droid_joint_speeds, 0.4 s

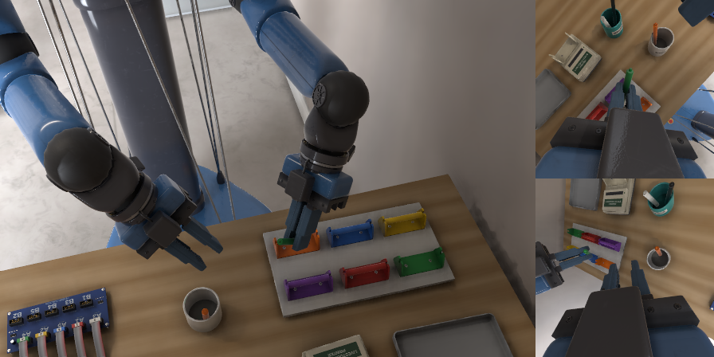R joints -15 -1 108 24 -79 4, 486 -17 172, 33 50 -80, 28 -86 -42, 24. L joints 0 -3 105 26 -79 -69, 498 122 136, 37 -43 -82, -89 -41 -19, 9. Torso joints 832. Camera 849 -59 833, -55 21 -81, 37 93 -1

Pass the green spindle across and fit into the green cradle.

[-0.17, -0.08, -0.16, -0.66, 0.40, 0.02, 0.75, 0.28, 0.08, -0.12, -0.34, 0.08, -0.68, 1.00, 0.000]
